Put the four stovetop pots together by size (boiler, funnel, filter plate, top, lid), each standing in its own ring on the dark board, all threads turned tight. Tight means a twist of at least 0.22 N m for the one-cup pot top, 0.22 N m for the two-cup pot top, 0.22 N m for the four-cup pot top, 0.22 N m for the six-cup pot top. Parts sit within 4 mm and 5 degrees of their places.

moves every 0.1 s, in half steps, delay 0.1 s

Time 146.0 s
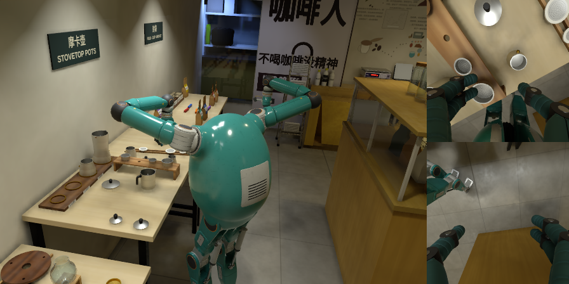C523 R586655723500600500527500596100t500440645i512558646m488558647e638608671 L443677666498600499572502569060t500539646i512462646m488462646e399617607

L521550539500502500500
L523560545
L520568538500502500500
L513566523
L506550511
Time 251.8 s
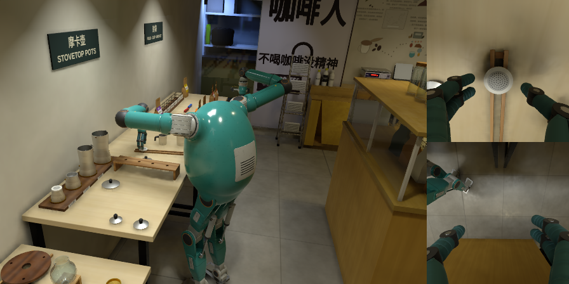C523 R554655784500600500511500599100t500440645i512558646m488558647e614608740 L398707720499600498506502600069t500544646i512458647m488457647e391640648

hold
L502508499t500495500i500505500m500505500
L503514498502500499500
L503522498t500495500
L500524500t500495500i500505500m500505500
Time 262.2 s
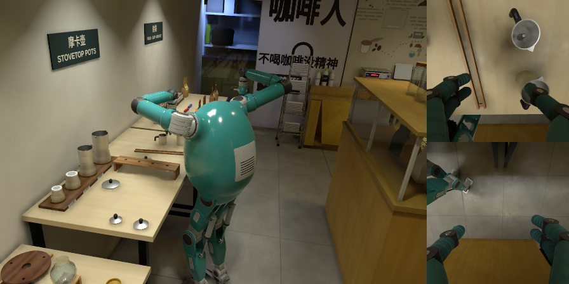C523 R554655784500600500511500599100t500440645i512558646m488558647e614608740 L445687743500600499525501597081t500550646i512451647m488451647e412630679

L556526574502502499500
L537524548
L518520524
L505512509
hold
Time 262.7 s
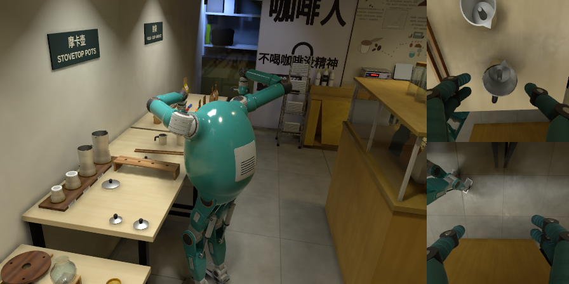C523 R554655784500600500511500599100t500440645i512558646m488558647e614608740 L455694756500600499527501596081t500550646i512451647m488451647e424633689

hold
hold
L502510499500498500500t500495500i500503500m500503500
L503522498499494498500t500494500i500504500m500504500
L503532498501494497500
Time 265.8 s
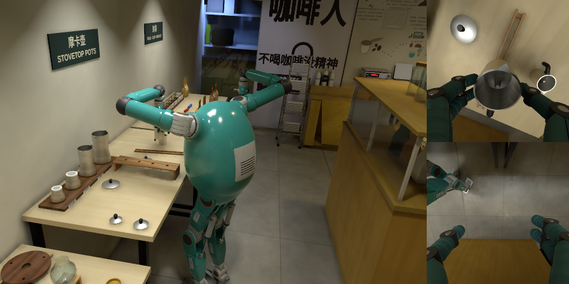C523 R554655784500600500511500599100t500440645i512558646m488558647e614608740 L422674714501600501464499593056t500538645i512464646m488464647e389621643

L433462418498456501500
L434464420498456501500
L436468419499458498500
L435470417499458498500
L432472417498456501500e510476405
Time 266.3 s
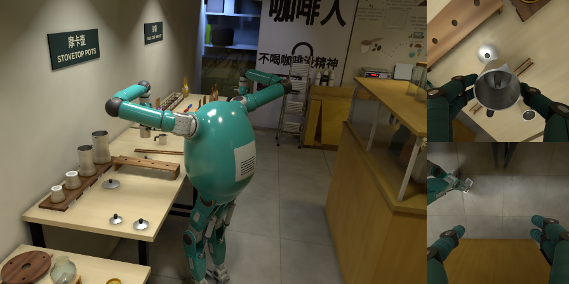C523 R554655784500600500511500599100t500440645i512558646m488558647e614608740 L404665692501600501429500571056t500538645i512464646m488464647e387616616

L433472418498456501500
L433474418500458500500
L432480417500458500500
L431482415500456500500
L432484417500456500500
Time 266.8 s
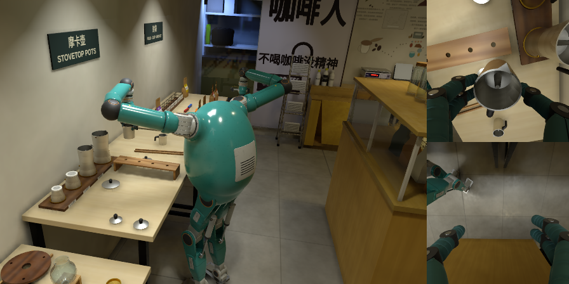C523 R554655784500600500511500599100t500440645i512558646m488558647e614608740 L383658667501600501406500533056t500538645i512464646m488464647e393612593

L430486418498458501500
L429488416498458501500
L431492415500456500500
L431494415500456500500
L431496415498458501500
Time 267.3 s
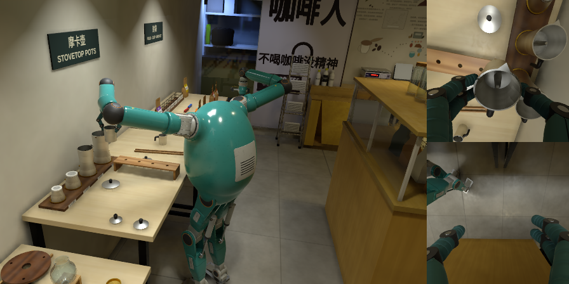C523 R554655784500600500511500599100t500440645i512558646m488558647e614608740 L366655646500600501400500497056t500538645i512464646m488464647e400611579

L431498415498458501500
L429498416500458500500
L428498414500458500500
L431502415498464501500
L432512417498472501500
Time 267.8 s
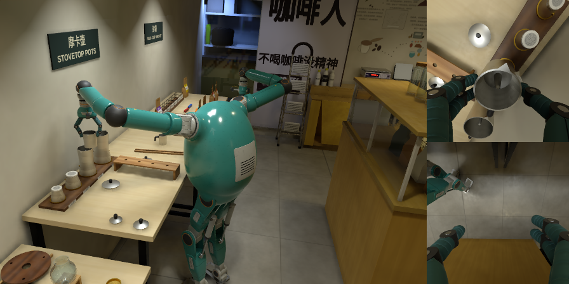C523 R554655784500600500511500599100t500440645i512558646m488558647e614608740 L347654623501600501409501459056t500538645i512464646m488464647e403611574

L436532424498480501500
L444554433498488501500
L461574451
L477582472e498510497
L490564487501500502500
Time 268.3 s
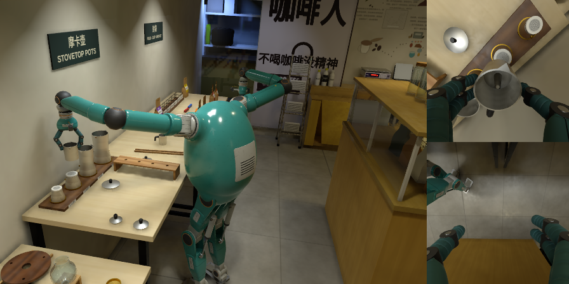C523 R554655784500600500511500599100t500440645i512558646m488558647e614608740 L333668605501600500415501447056t500538645i512464646m488464647e401615574

L496534498
L500516500
hold
hold
hold
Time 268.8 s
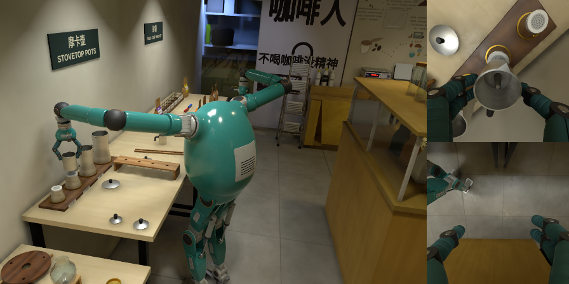C523 R554655784500600500511500599100t500440645i512558646m488558647e614608740 L332675604500600501415500447056t500538645i512464646m488464647e401615574

L508512486
L516526475
L513532479
L505528493
L500524500
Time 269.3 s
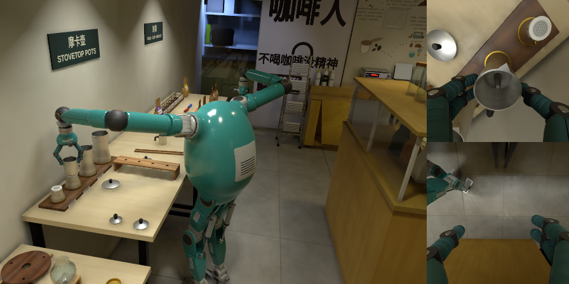C523 R554655784500600500511500599100t500440645i512558646m488558647e614608740 L335681601500600501415500447056t500538645i512464646m488464647e403615571

L501518502
L500510500
hold
hold
hold
L499506503500506500500
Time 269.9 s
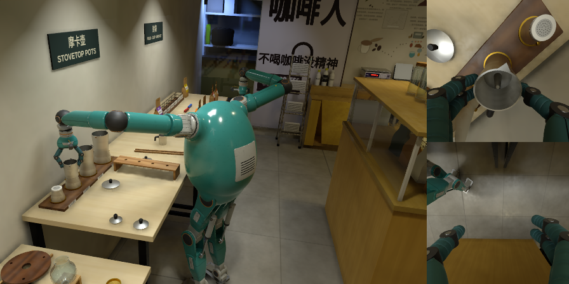C523 R554655784500600500511500599100t500440645i512558646m488558647e614608740 L335683600500600501415500447056t500538645i512464646m488464647e403616571

L499508503500516500500
L499510503499542498500
L499510503499568498500
L501508502500592500500
L501508502500606500500
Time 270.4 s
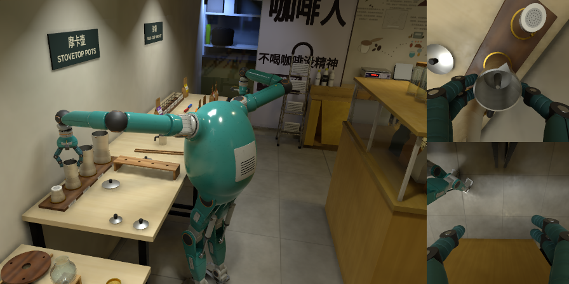C523 R555655784500600500511500599100t500440645i512558646m488558647e614608740 L335683600500600500402500481056t500538645i512464646m488464646e403616571

L500508504499612498500
L500508504499612498500
L501510502502612499500
L501510502502614499500
L501508502500614500500
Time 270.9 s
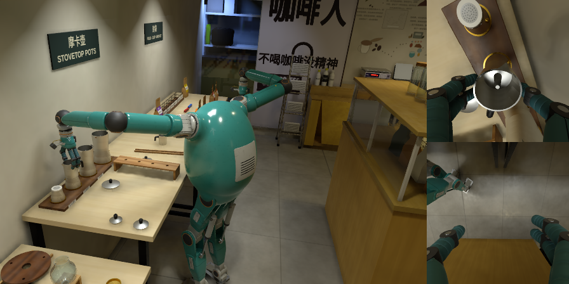C523 R555655784500600500511500599100t500440645i512558646m488558647e614608740 L335684600500600501432500574056t500538645i512464646m488464646e403617571

L499508503499614498500
L499508503499612498500e497498502
L501508502500612500500e498498501
L501508502500614500500e500498500
L501510502499614498500
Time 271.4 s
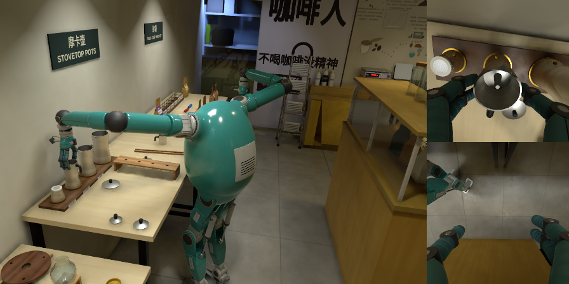C523 R555655784500600500511500599100t500440645i512558646m488558647e614608740 L335684600500600500528500596056t500538645i512464646m488464646e403616571

L501508502499614498500
L501508502499614498500
L501508502499612498500
L501508502501610497500
L499508503502596499500
